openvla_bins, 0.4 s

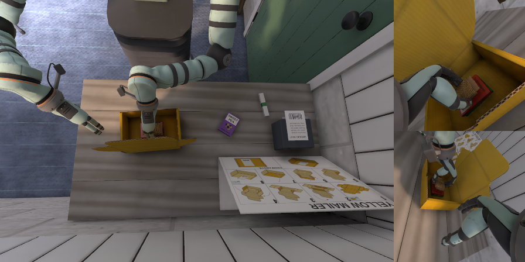R -338 -32 609, -8 20 98, 78 63 -7, 70, tips 13 -2 105, 18 81 106, 4 81 105. L -167 -9 696, -7 20 98, -11 -98 19, 40, tips 13 -14 104, 18 -66 105, 4 -66 105. Base. Camera 1500, 7 -20 -98

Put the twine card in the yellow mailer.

128 128 128 128 128 128 221 128 128 128 128 128 128 128 128 128 128 129 134 128 128 128 136 127 146 132 129 116 130 128 120 130 128 128 128
